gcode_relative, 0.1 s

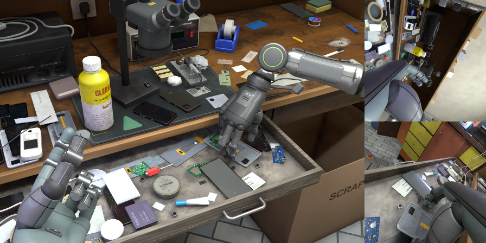R 496 -476 31, 2 -3 -100, 40 92 -2, 80, tips 18 7 148, 28 104 149, 7 105 149, -12 48 78, -26 47 71. L 633 34 401, -15 -77 62, -54 59 60, 90, tips 18 -2 148, 29 -109 149, 8 -109 149, -12 -47 79, -26 -47 71. Camera 368 378 749, 26 -75 -60, -94 -34 2

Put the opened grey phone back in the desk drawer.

T1 G91 G1 X-2.5 Y2.2 Z13.6 A0.0 B0.0 C0.0 S79.6
T2 G91 G1 X0.0 Y0.0 Z0.0 A0.0 B0.0 C0.0 S89.2
